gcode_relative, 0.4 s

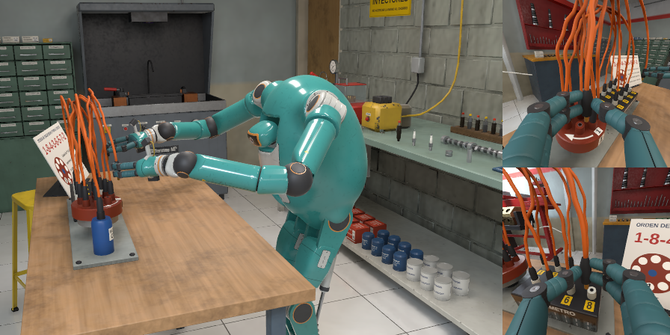R 661 -224 196, 95 26 -17, 27 -96 2, 9, tips 0 -14 144, 12 12 146, -12 12 146. L 668 174 221, 68 -72 -14, -72 -69 -1, 10, tips 0 15 145, 12 -12 146, -12 -12 146. Base. Camera 817 1705 595, -33 -91 -25, -94 35 -1

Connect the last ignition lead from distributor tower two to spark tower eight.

T1 G91 G1 X31.6 Y2.8 Z-34.4 A0.5 B-2.2 C-0.3 S0.0
T1 M100 (thumb) 0.0 -3.6 3.7
T1 M100 (index) 0.0 2.3 1.8
T1 M100 (middle) 0.0 2.4 1.9
T2 G91 G1 X26.0 Y-11.6 Z-31.9 A-1.4 B-1.2 C1.0 S0.3
T2 M100 (thumb) 0.0 0.2 0.1
T2 M100 (index) 0.0 -0.5 0.0
T2 M100 (middle) 0.0 -1.1 0.6
